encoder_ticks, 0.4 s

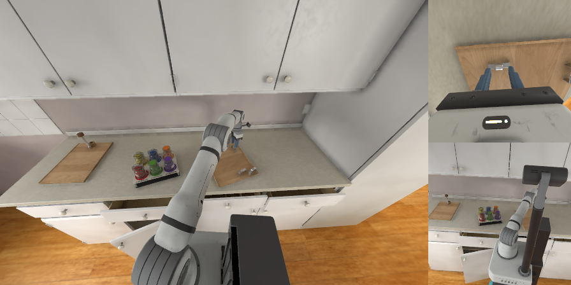R joints 108 66 45 0 69 47, -175 -699 72, 0 1 -100, -42 91 1, 39. Torso joints 587. Base. Head -87 41. Camera -72 65 742, 4 -75 -66, -100 -5 0
3282,2804,2563,2044,2830,2582,39,587,0,0,2048,1059,2514

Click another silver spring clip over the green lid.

3281,2820,2564,2044,2813,2577,39,587,0,0,2048,1059,2514
